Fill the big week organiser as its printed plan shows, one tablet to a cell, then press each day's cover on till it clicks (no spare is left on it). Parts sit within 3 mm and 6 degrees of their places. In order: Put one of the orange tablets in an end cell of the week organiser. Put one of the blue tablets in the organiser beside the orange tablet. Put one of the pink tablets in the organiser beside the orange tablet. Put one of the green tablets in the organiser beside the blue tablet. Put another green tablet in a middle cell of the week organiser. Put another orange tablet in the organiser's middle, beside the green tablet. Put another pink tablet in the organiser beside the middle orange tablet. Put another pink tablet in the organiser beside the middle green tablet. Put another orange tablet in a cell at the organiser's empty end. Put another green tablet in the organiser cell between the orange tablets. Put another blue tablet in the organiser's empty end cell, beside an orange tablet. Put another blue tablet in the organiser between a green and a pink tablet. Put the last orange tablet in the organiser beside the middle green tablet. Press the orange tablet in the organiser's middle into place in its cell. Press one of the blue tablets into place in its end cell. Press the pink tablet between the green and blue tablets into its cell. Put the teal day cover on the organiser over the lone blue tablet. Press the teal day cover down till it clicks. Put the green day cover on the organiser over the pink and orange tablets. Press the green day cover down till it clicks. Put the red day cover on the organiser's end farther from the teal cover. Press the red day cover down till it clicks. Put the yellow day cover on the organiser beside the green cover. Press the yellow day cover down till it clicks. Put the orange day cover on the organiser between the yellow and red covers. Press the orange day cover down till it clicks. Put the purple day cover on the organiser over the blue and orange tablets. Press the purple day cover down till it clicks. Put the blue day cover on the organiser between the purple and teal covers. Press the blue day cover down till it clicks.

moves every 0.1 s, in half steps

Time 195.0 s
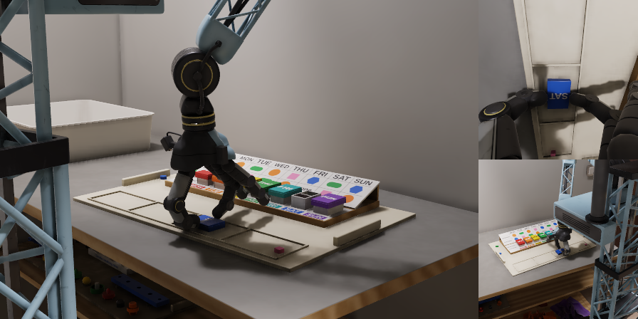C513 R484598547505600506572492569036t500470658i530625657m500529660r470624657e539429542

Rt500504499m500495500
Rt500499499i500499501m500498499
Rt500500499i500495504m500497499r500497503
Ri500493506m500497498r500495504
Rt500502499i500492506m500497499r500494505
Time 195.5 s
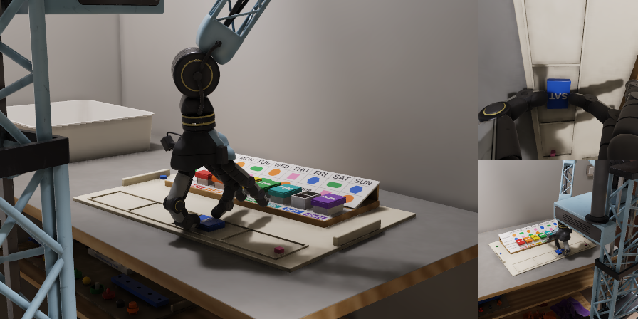C513 R484598547505600506572492569034t500470658i530621660m500527660r470622659e539429542

Ri500493506r500493505
Ri500493505m500497499r500495504
Rr500495504
R500498500r500496503
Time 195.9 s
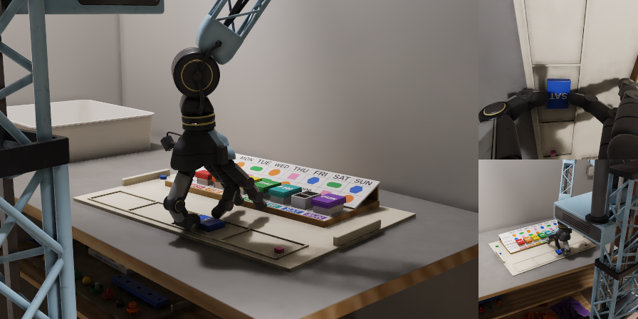C513 R484598547505600506572492569033t500470658i530612667m500527660r470614665e539429542

R504484501500496500500i500499501r500496503e494482498
R511466506500488500500e486452499
R531452515500470500500e467420508
R552450524498450499500e452398517
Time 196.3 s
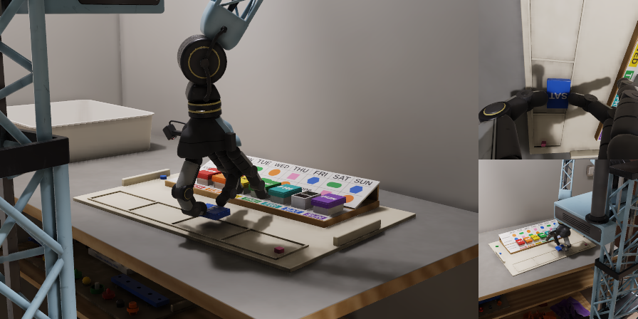C513 R488591549505600507561492578033t500470658i530611668m500527660r470611667e536421542

R575458533498430499500e440398523
R589466538500416500500e439412525
R598476543500410500500e446434522
R599484544498408499500e461454519
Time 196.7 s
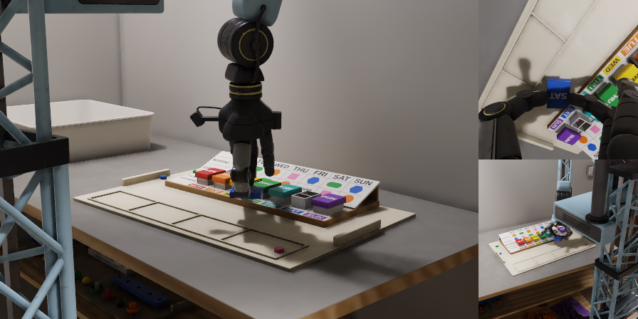C513 R505585557500600508508492599033t500470658i530611668m500527660r470611667e525403546

R598492546498408499500e476476512
R598494546498408499500
R592498541500414500500
R581502535500426500500
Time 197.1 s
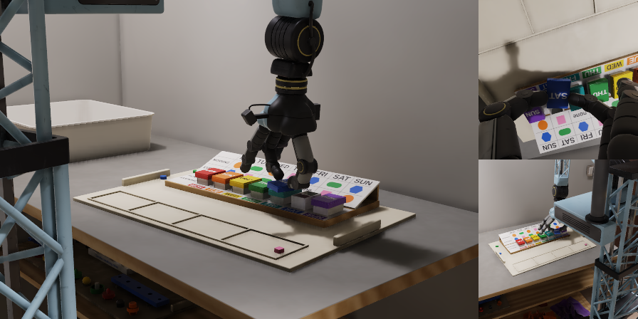C513 R524584566495600506449492585033t500470658i530611668m500527660r470611667e523400547

R565508526501442498500
R546514522501458498500
R525514514501476498500
R510512507500488500500
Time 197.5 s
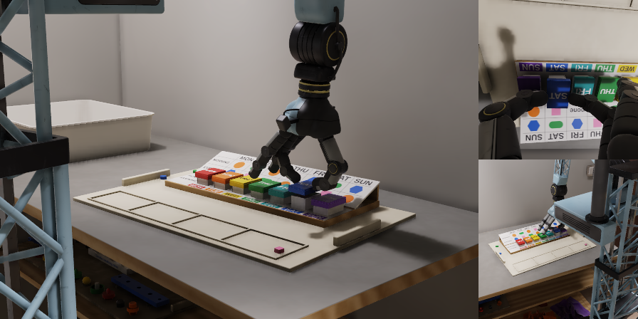C513 R533587569494600505428492569033t500470658i530611668m500527660r470611667e527404545

R502506501
hold
hold
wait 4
R500502500
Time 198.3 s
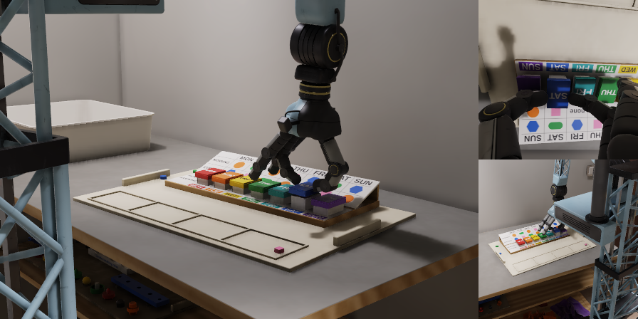C513 R533587569494600505427492568033t500470658i530611668m500527660r470611667e527405545

R502504501
R502508501
R500510500
R498510499
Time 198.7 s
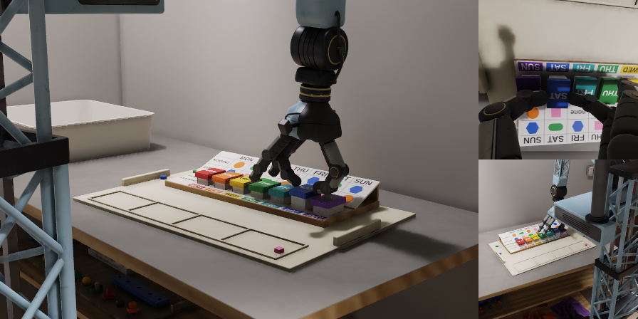C513 R533589569494600505427492568033t500470658i530611668m500527660r470611667e527406545

R500506500t500501500
Rm500499500
Rt500499500m500501500
hold
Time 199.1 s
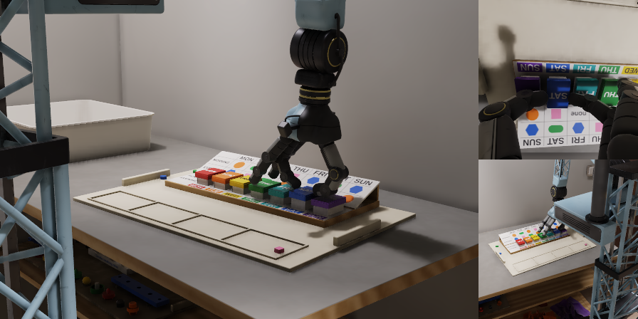C513 R533590569494600505427492568033t500470658i530611668m500527660r470611667e528407546

Rt500498500m500502500
Rt500498500m500502500
Rt500496500m500503500
Rt500496500
hold
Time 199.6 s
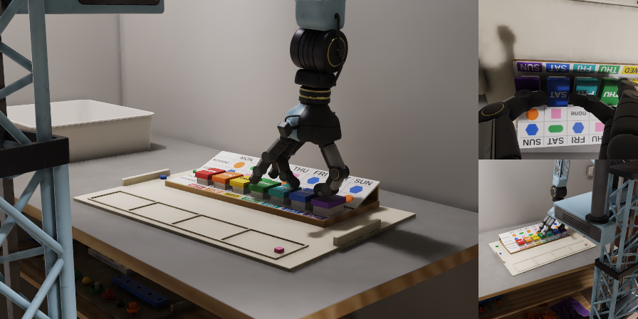C513 R533590569494600505427492568039t500468657i530611668m500530660r470611667e528407546

Rt500497501
hold
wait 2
R500494500
R499486502
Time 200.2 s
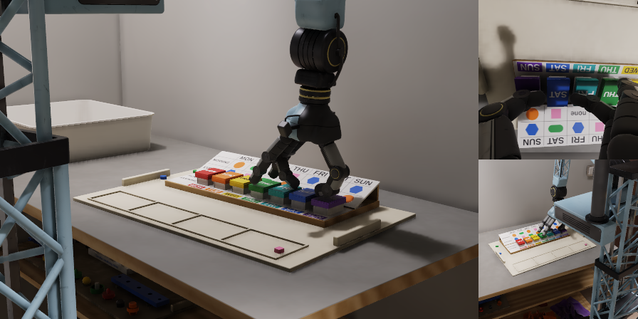C513 R533589569494600505427492568041t500466657i530611668m500531660r470611667e527406546

R487486510502498501500t500500501i500503498r500503498
R474492521505498504500t500501500i500508494r500508494
R470500527505500504500i500510492r500510492
R475504524504500505500i500509493r500509493
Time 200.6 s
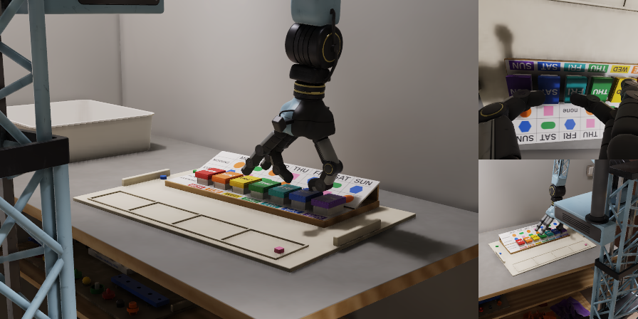C513 R529587573493599507427490568042t500466658i530618663m500531660r470618662e527405545

R482508517i500506495r500506495
R492514507t500501500
R499522502i500501499r500502498
R500528500i500503497
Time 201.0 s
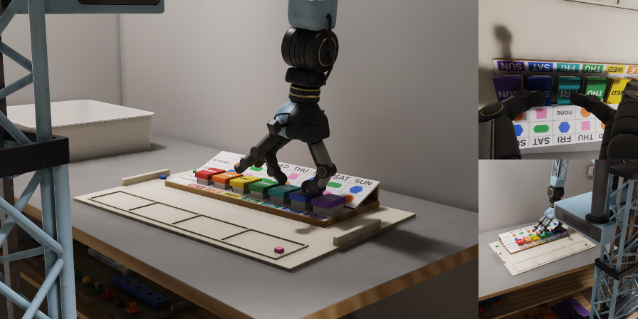C513 R527589575491599508427488567040t500467657i530622659m500531660r470624657e527407546

R499536502
R496540502
R494538505t500497505
Rt500496508m500500501
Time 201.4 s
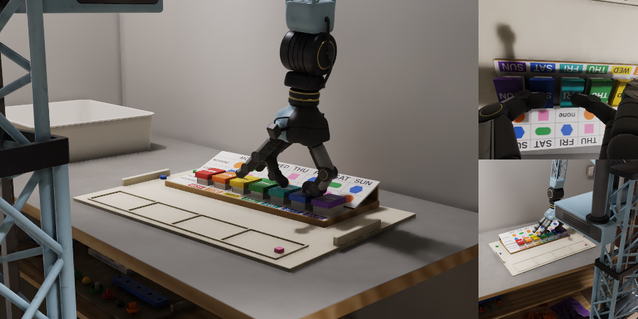C513 R528591574493600507427491568039t500469652i530622659m500531659r470624657e526408549

R495534504504500505500t500496509
R495534504t500496510
Rt500495511m500500502
Rt500494512m500500503
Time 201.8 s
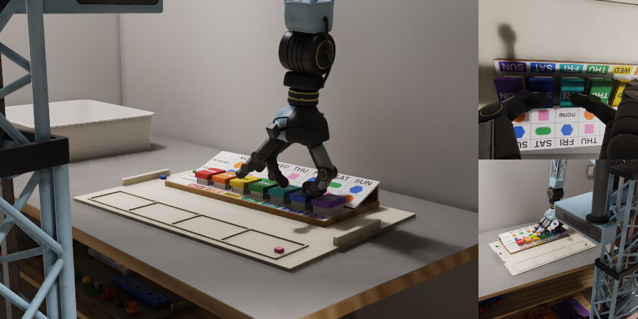C513 R528591574494600506427491568039t500469653i530622659m500531659r470624657e525408550

Rt500493512
R494522505t500492513
R494498505t500492512
R492474504t500485513m500505502
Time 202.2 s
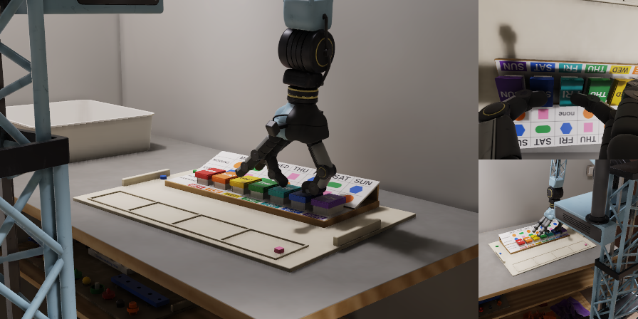C513 R527589575494600506427491568040t500468659i530622659m500531661r470624657e524406550

R494456501t500479514m500508506
R498428493t500477511m500510510
R493396490t500492507m500509512
R485376484m500505509
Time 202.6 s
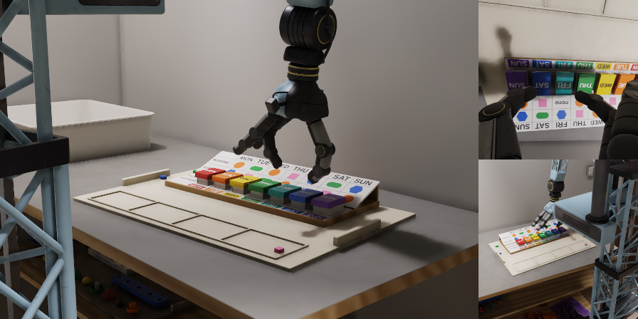C513 R526576574492599508427489568073t500446674i530622659m500543672r470624657e523394542

R473374472t500505501m500503505
R469396467t500505500
R469432467t500505499
R475466476t500504498
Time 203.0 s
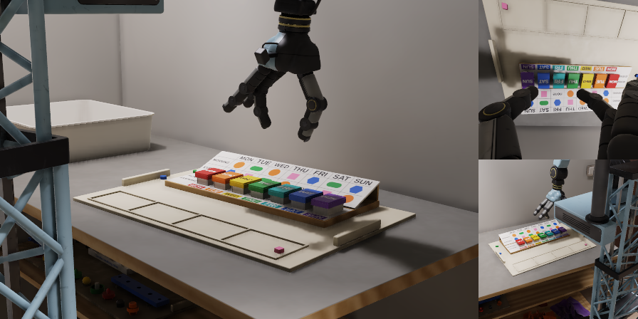C513 R521555569492599509427488568072t500450676i530622659m500546677r470624657e514375531

R483488482t500502499
R490496490
hold
hold
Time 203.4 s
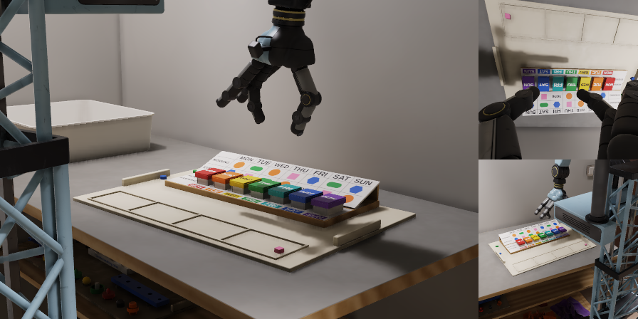C513 R518553566491599508427488568070t500452675i530622659m500546677r470624657e512373529

hold
hold
hold
hold
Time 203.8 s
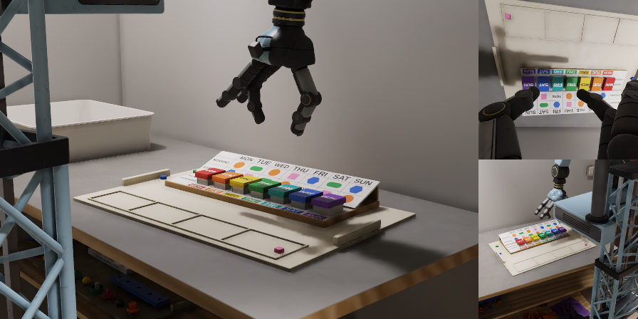C513 R518553566491599508427488568070t500452675i530622659m500546677r470624657e513373529

hold
hold
hold
hold
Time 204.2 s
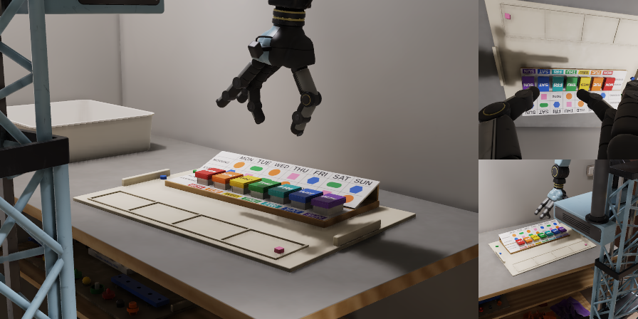C513 R518553566491599508427488568070t500452675i530622659m500546677r470624657e513373529

done
